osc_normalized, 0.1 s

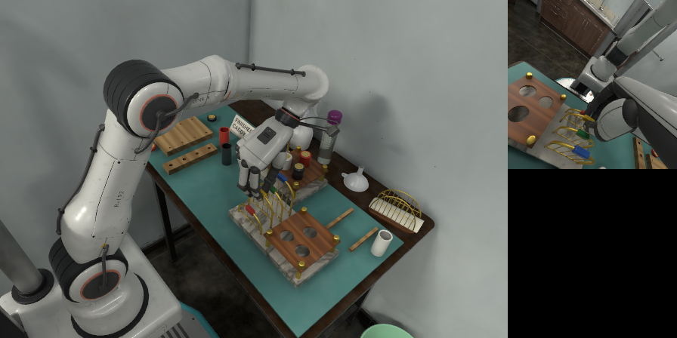R 491 -35 146, -3 0 -100, -100 5 3, 7, tips 21 51 176, 33 79 178, 10 79 178, -15 61 79, -31 60 72. Base. Camera 44 -465 808, 51 52 -69, 75 -66 5

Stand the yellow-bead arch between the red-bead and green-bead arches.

[0.000, 0.000, 0.000, 0.000, 0.000, 0.000, 1.00, 0.000, 0.000, 0.000, 0.000, 0.000, 0.000, 0.000, 0.000, 0.000, 0.000, 0.000, 0.000, 0.000, 0.000, 0.000, 0.000, 0.000, 0.000]
